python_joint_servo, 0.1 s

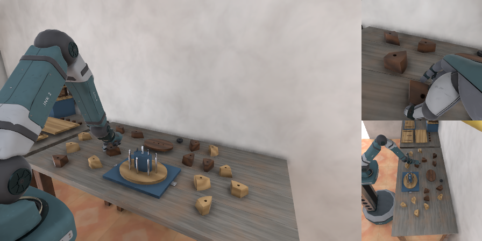R joints -19 40 115 -22 44, 607 224 38, 13 49 -86, 97 -26 0, 38, tips 15 11 124, 15 83 125, 6 43 74. Torso joints 596. Base. Camera -87 -432 514, 88 34 -34, 37 -93 3
arm.servo_j([-0.330, 0.698, 2.010, -0.380, 0.774])
arm.gripper.move(0.038)
arm.move_thumb(0.015, 0.011, 0.124)
arm.move_index(0.015, 0.083, 0.125)
arm.move_middle(0.006, 0.043, 0.074)
torso.move(0.596)
base.move(0.000, 0.000, 0.000)

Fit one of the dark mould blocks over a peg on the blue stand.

arm.servo_j([-0.327, 0.703, 2.010, -0.386, 0.772])
arm.gripper.move(0.032)
arm.move_thumb(0.015, 0.014, 0.124)
arm.move_index(0.015, 0.078, 0.125)
